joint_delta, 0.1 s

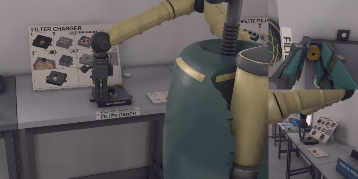R joints 114 17 68 110 108 70 24, 612 109 54, 0 -1 -100, 88 -48 0, 22. Torso joints 479. Base. Camera -641 756 717, 76 -50 -41, -53 -85 4

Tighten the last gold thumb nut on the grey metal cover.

R526488472500519472757497 B500500500
